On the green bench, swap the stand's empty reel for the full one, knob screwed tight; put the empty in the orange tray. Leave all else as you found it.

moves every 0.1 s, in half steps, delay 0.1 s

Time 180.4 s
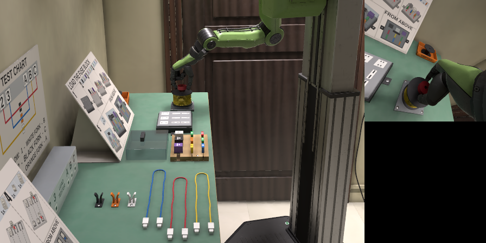C522 R496663739500600500404500526025t514520624i516573625m506545569r490542562e588615765

Rt482508500i517492500
Rt488510500i511491500
Rt498510499i503491499
Rt506512499i495489498
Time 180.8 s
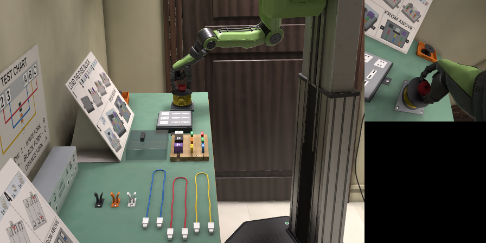C522 R496663739500600500404500526013t495527625i534565625m506545569r490542562e587615765

Rt509512499i493489497
Rt510507500i494492498
Rt510506500i494493498
Rt511506500i494494498
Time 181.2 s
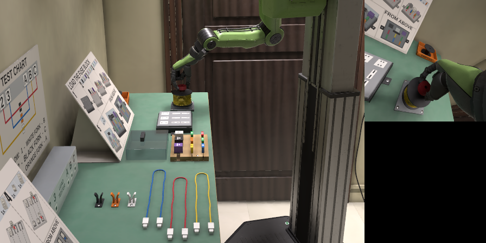C522 R496663739500600500404500526008t499530624i532561625m506545569r490542562e588615765

Rt512506499i493494497
Rt513507498i492494497
Rt513508498i491493497
Rt513509497i491492497
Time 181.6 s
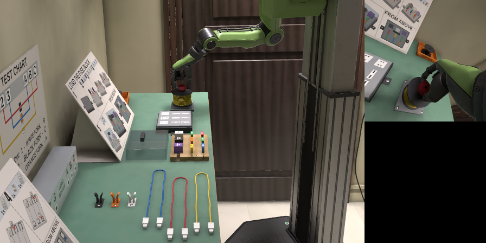C522 R496663739500600500403500526015t505526625i526566625m506545569r490542562e588615765

Rt512511497i493491497
Ri495490497
Rt503499500i497501500
Rt501496500i499504500
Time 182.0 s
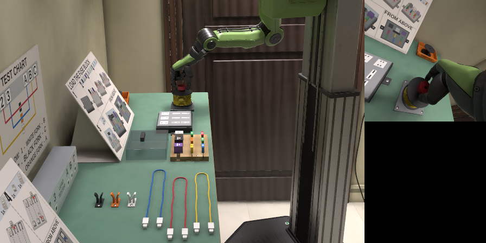C522 R496663740500600500404500526018t515524624i515569625m506545569r490542562e588615765

Rt500495500i501504500
Rt495497500i505502500
Rt487501500i512499500
Rt482507500i516494500
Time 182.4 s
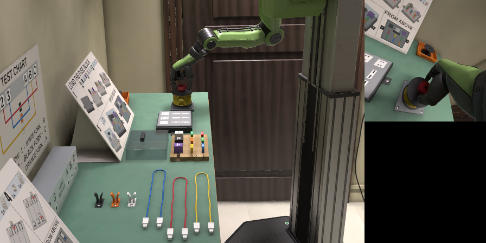C522 R496663739500600500404500526025t512519625i519573625m506545569r490542562e587615765

Rt484509499i514492500
Rt494510500i507491500
Rt503511500i498490499
Rt509512499i493488497
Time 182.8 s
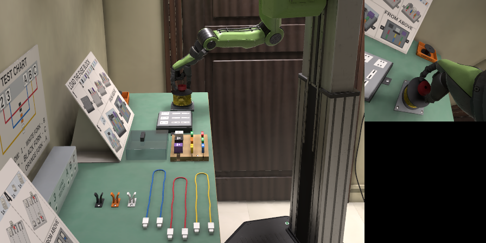C522 R496663739500600500404500526011t495529624i534564625m506545569r490542562e587615765

Rt511508500
Ri494492498
Rt511506500i494493498
Rt512506499i493494497
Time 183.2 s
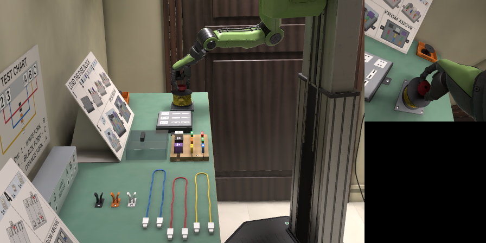C522 R496663739500600500404500526009t499530625i531562625m506545569r490542562e588615765

Rt512507498i492494497
Rt513507498i491493497
Rt513509497i491492497
Rt512510497i492491497
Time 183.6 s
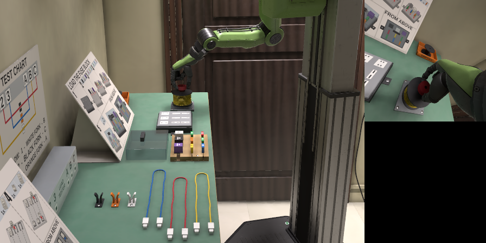C522 R496663739500600500403500526016t506525625i524567625m506545569r490542562e588615765

Rt510511497
Rt504500500i496500500
Rt502497500i498503500
Rt501496500i499505500
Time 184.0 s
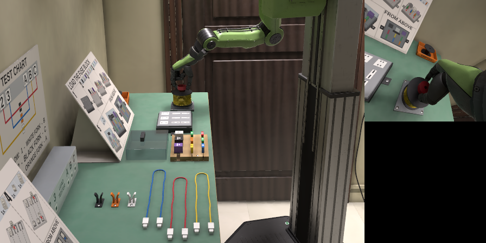C522 R496663739500600500403500526020t514523625i515570625m506545569r490542562e587615765

Rt498497500i503503500
Rt491500500i510500500
Rt484504500i516495500
Rt483508500i516492500
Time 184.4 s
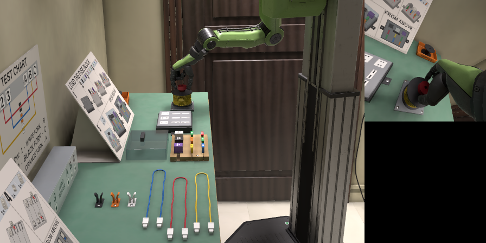C522 R496663739500600500404500526023t506521625i525572625m506545569r490542562e587615765

Rt489509499i509492499
Rt499511500i501491499
Rt507512499i495489498
Rt509512499i493488497
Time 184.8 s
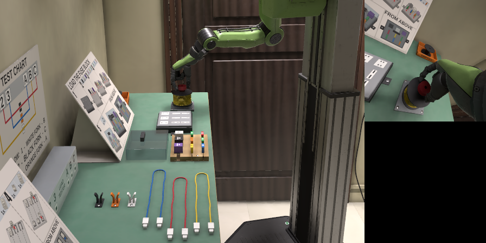C522 R496663739500600500404500526009t496530625i533562625m506545569r490542562e587615765

Rt510507500i494492498
Rt510506500i493493498
Rt511506499
Rt512506499i492494497
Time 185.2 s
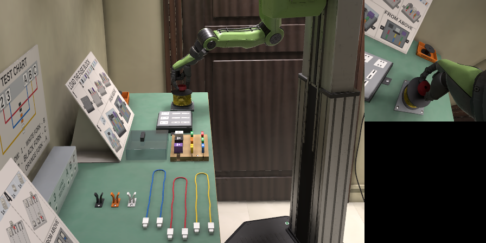C522 R496663739500600500404500526009t499530625i530563625m506545569r490542562e588615765

Rt513507498i492493497
Rt514508498i491493497
Rt513510497i492491497
Rt511511497i493490497
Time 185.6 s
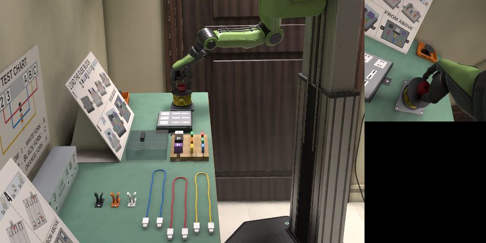C522 R496663739500600500403500526018t510524625i520568625m506545569r490542562e588615765

Rt509512497
Rt503499500i497501500
Rt501496500i499504500
Rt499496500i501504500
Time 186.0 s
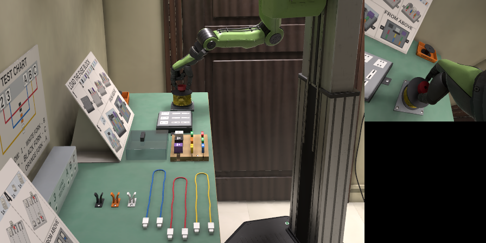C522 R496663740500600500403500526021t515522625i515570625m506545569r490542562e587615765

Rt493498499i507502499
Rt486502500i514498500
Rt482507500i517493500
Rt486509500i512491500
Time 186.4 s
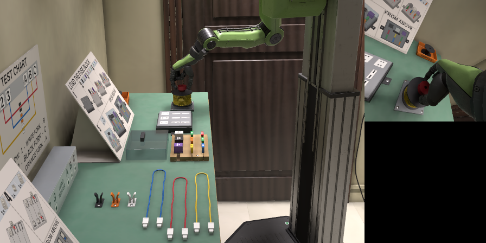C522 R496663739500600500404500526023t505521625i526572625m506545569r490542562e587615765

Rt495510499i504491499
Rt505512499i497490498
Rt509512499i493489497
Rt510507500i494492498
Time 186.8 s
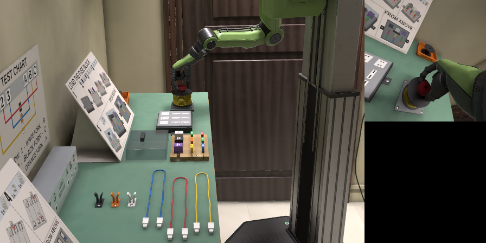C522 R496663739500600500404500526007t497531624i533561624m506545569r490542562e588615765

Rt510506500
R500500498t511506500i494493498
Rt512506499i493493497
Rt513506498i492494497
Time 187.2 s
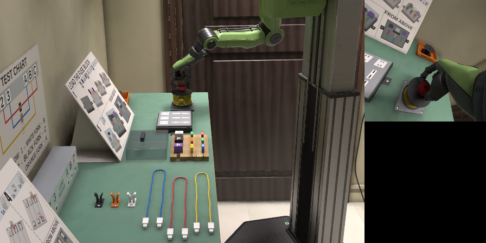C522 R496663739500600500403500526009t499530624i530563625m506545569r490542562e588615765

Rt514507498i491493497
Rt514508498i491492497
Rt513510498i492491497
Rt511511497
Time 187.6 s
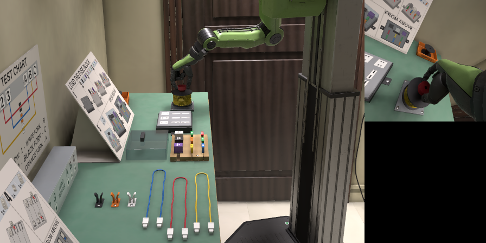C522 R496663739500600500403500526018t509524624i520568625m506545569r490542562e587615765

Rt506499500i497500500
Rt503496500i499503500
R500498500t501495500i500504500
Rt496497500i504502500
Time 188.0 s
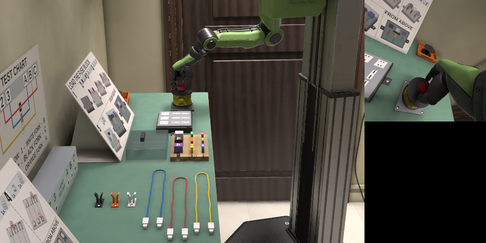C522 R496663739500600500404500526022t516522624i515572625m506545569r490542562e587615765

Rt489501500i511499500
R500500500t483506500i516494500
Rt483509500i515492500
Rt491509500i507492500
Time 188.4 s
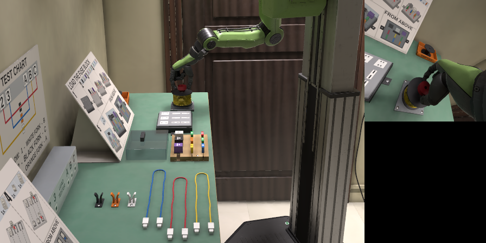C522 R496663739500600500404500526020t501523625i530570625m506545569r490542562e587615765

Rt501511500i499490499
Rt508512499i494488497
Rt509511499i493489497
Rt510507500i494493498
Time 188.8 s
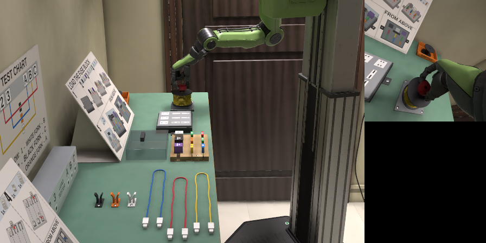C522 R496663739500600500404500526007t497532624i532561625m506545569r490542562e587615765

Rt511506500
Rt512506499i494494497
Rt513506498i493494497
R500500498t513507498i491494497
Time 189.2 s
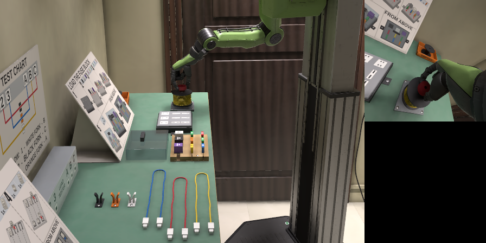C522 R496663739500600500404500526011t501529624i529564625m506545569r490542562e588615765

Rt513508498i491493497
Rt513509497i492491497
Rt512511497i495490497
Ri497489497
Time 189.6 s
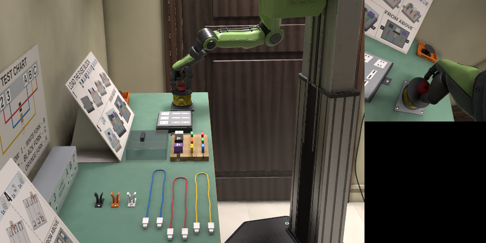C522 R496663739500600500403500526018t511524624i518568625m506545569r490542562e587615765

Rt504498500i498502500
Rt502495500i499505500
Rt499496500i502504500
Rt492498500i508501500
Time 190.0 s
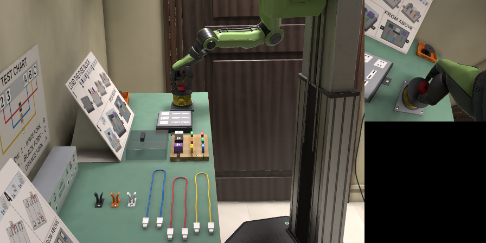C522 R496663739500600500404500526023t515521624i515572625m506545569r490542562e587615765

Rt485504500i515497500
R500500502t482508500i516492500
Rt488510500i511491500
Rt497510499i502491499
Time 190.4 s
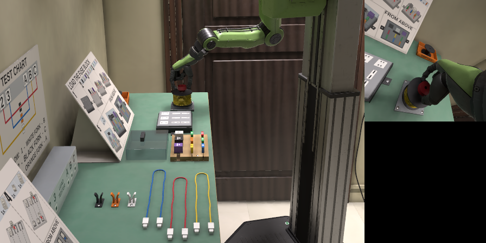C522 R496663739500600500404500526018t498524625i532568625m506545569r490542562e587615765

Rt506512499i495490498
Rt509512499i493489497
Rt510507500i494492498
Rt510506500
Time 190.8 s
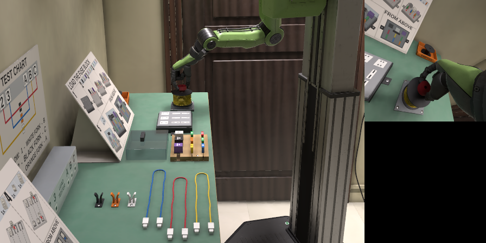C522 R496663739500600500404500526006t497532624i532561624m506545569r490542562e588615765

Rt511505500i494493498
Rt512506499i493494497
Rt513506498i492494497
R500500498t513507498i491493497
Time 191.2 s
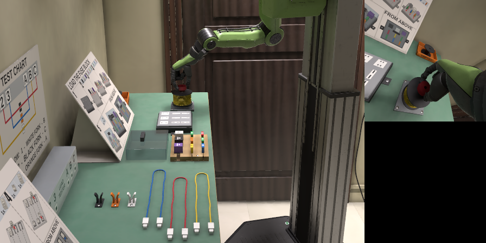C522 R496663740500600500404500526012t502528624i528564625m506545569r490542562e587615765

Rt513509497i492492497
Rt512510497i493491497
Rt511511497
Rt505499500i497502500
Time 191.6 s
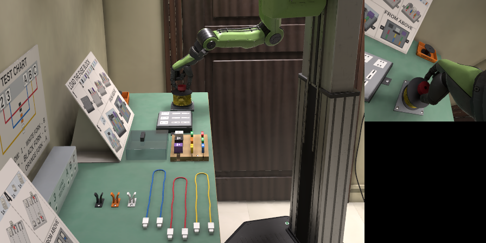C522 R496663739500600500404500526018t512524624i517568625m506545569r490542562e587615765

Rt503496500i499505500
Rt501496500i500505500
Rt495497500i505503500
Rt487501500i512498500
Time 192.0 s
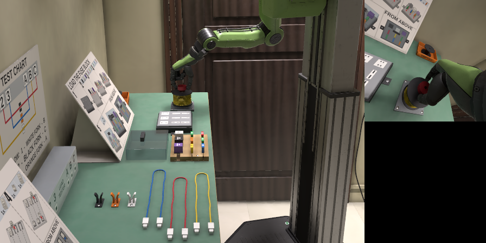C522 R496663739500600500404500526024t515520624i516573625m506545569r490542562e587615765

Rt482506500i517493500
Rt484509500i514491500
Rt493510500i506491500
Rt503511500i498490499
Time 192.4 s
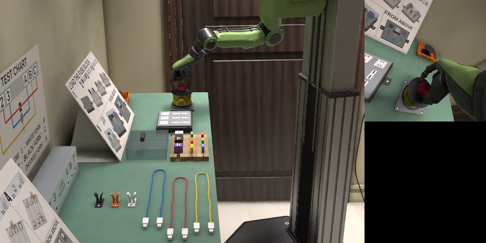C522 R496663739500600500404500526015t495525625i534566625m506545569r490542562e587615765

Rt509513499i493489497
Rt511508500
Ri495493498
Rt511506500i494494498
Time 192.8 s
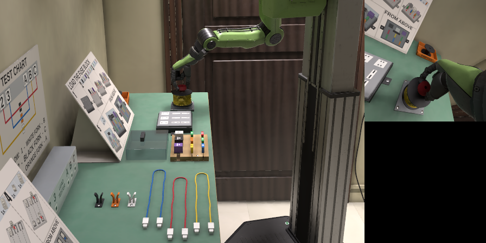C522 R496663739500600500404500526008t498530624i531561624m506545569r490542562e587615765

Rt512506499i493494498
Rt513507498i492494497
Rt514508498i492494497
Rt514509498i492493497
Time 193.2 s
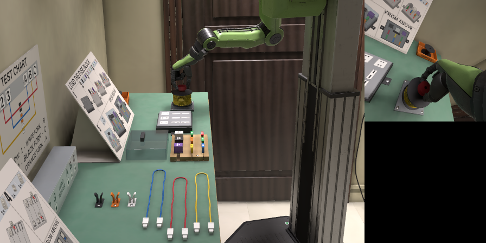C522 R496663739500600500403500526014t503526624i526565625m506545569r490542562e587615765

Rt513510497i493492497
Ri494490497
Rt505511497i497490497
Rt503506499i499495499
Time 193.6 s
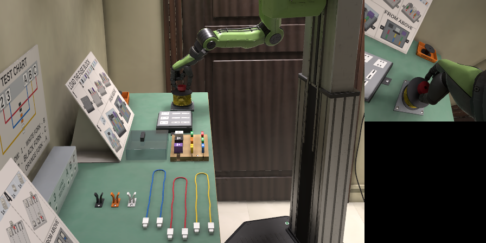C522 R495663739500600500403500526018t514524624i516568625m506545569r490542562e587615765

Rt502499500i500502500
Rt502496500i500505500
hold
hold
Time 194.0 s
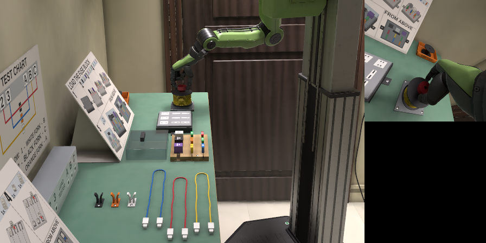C522 R496663739500600500404500526023t515521624i516572625m506545569r490542562e587615765

hold
Rt500499500
Rt499500500
Ri500501500m500499504r500499503
Ri500501501r500499504
Rt500502500m500499504r500499504
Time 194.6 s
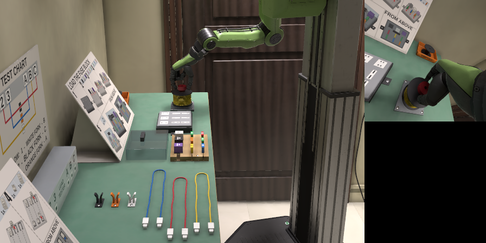C522 R496663739500600500404500526025t515519624i515574625m506544572r490541564e587615765

Rt500505500i500496500
Rt500505500i500494500
Rt500505500
Rt500499500i500495500
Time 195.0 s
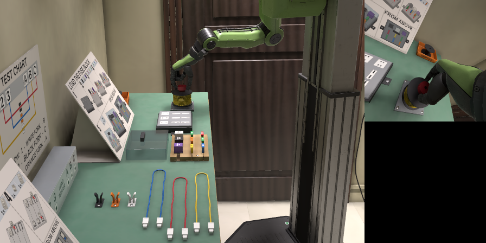C522 R496663739500600500404500526019t515523625i515570626m506544574r490540566e587615765

Rt500503499i500497499
Rt501508498i501492498m500500498r500500498
Rt501514497i501488497m500500497r500500497
Rm500500497
Ri501488497m500500497r500500497
Rm500500497r500500497
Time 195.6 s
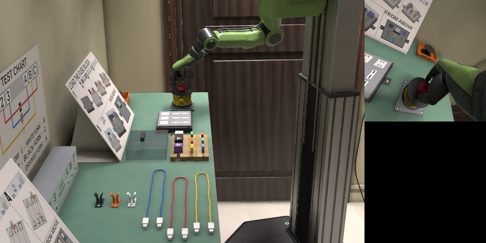C522 R496663739500600500404500526018t515524624i515569625m507544571r490541563e587615765

Rt501513497m500500497
Rm500500497r500500497
hold
Rm500500497r500501497
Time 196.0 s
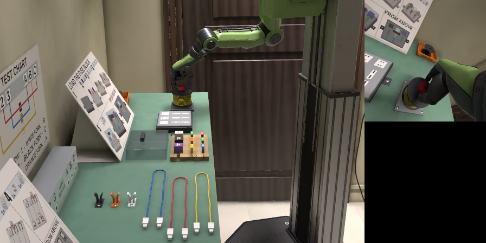C522 R496663739500600500404500526018t515524624i515569625m507544567r490541560e587615765

hold
Rm500500497r500501498
hold
hold
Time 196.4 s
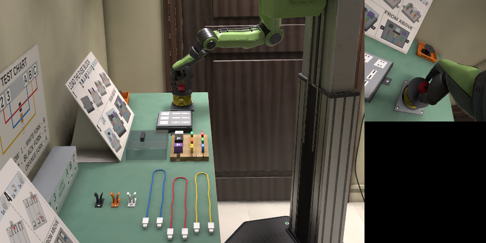C522 R496663739500600500404500526018t515524624i515569625m507544563r490542557e587615765

Rm500501499r500501499
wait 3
Rt501510498i501490498m500500501r500500501
Rt500498500i500502500m500500502r500499502
Rt499495500i501505500m500500503
Rt494497500i506504500r500499502
Rt487501500i513499500m500500502r500500502
